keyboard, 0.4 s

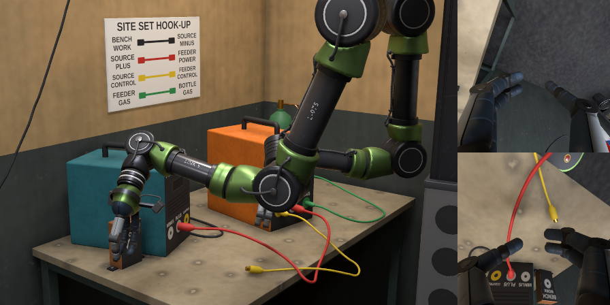R 92 588 1585, -20 98 1, -10 -1 -100, 30, tips 0 -24 129, 12 23 130, -12 23 130. L -240 539 1276, -12 98 -13, -20 -15 -97, 35, tips 0 26 145, 12 -25 146, -12 -26 147. Base. Camera 712, 0 24 97, 100 0 0

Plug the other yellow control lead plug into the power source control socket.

R> a3 f39 s37 k3 q7 j2 x1 L> x1
